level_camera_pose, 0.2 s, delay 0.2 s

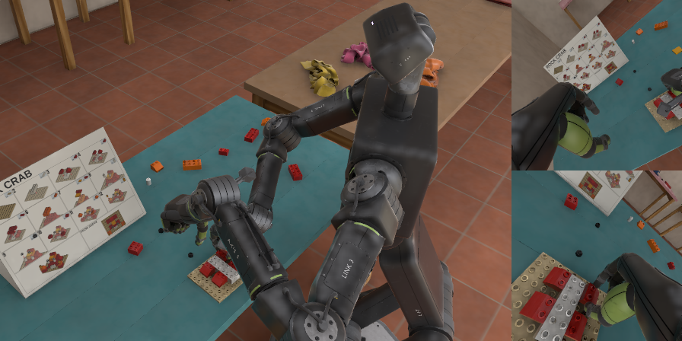R -53 1125 949, 0 100 -1, -75 1 66, 15, tips 15 26 124, 15 67 125, 7 45 63, -10 42 56, -22 42 51. L -113 829 746, 0 100 0, 75 0 -66, 22, tips 15 -21 124, 15 -73 125, 6 -44 74, -10 -40 66, -22 -40 59. Base. Camera 1164, 2 65 76, 100 -4 0
R487781487500600499425501566015t500500500i500500500m500500500r500500500l500500500 L472707436500600500575500434022t500500500i500500500m500500500r500500500l500500500 B500500500

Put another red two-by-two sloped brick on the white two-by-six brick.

R487783487500600499425500566000t501517496i502483495m500500501l501500500 L472707436500600500575500434023m500500501
